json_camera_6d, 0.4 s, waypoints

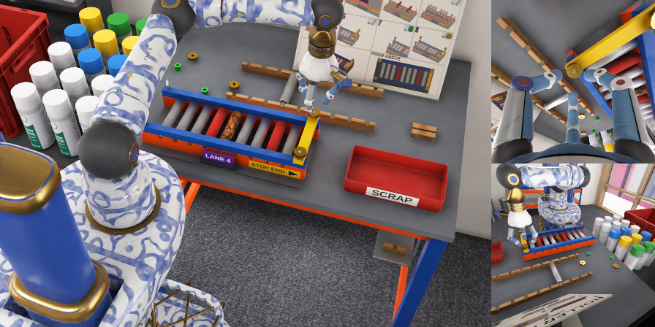R 169 -155 1396, -1 66 75, -99 9 -9, 39, tips 0 -28 146, 24 14 146, -24 14 146. Base. Camera 1077, -1 -66 -75
{"arm": {"position": [0.169, -0.155, 1.396], "rotation": [0.123, 0.745, -0.656, -0.992, 0.086, -0.089], "gripper": 0.039, "thumb": [0.000, -0.028, 0.146], "index": [0.024, 0.014, 0.146], "middle": [-0.024, 0.014, 0.146]}, "base": [0.000, 0.000, 0.000]}

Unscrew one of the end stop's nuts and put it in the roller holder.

{"arm": {"position": [0.170, -0.130, 1.413], "rotation": [0.012, 0.752, -0.659, -1.000, 0.009, -0.007], "gripper": 0.039, "thumb": [0.000, -0.028, 0.146], "index": [0.023, 0.013, 0.146], "middle": [-0.024, 0.014, 0.146]}, "base": [0.000, 0.000, 0.000]}
